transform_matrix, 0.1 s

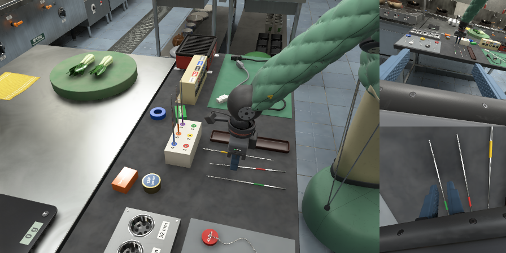R 574 -657 67, -1 -5 -100, -100 -2 1, 16. L 749 102 323, 2 -99 -11, -100 -2 -2, 110. Camera 1166 -630 677, -75 -20 -63, -25 97 -1
right matrix: 0.025 -1.000 -0.006 0.574 -0.999 -0.025 -0.045 -0.657 0.045 0.007 -0.999 0.067; gripper: 0.016
left matrix: -0.013 -1.000 0.020 0.749 -0.114 -0.018 -0.993 0.102 0.993 -0.015 -0.114 0.323; gripper: 0.110

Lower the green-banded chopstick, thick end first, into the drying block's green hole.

right matrix: 0.024 -1.000 0.000 0.575 -1.000 -0.024 -0.002 -0.655 0.002 0.000 -1.000 0.055
left matrix: -0.013 -1.000 0.019 0.750 -0.113 -0.017 -0.993 0.101 0.993 -0.015 -0.113 0.323
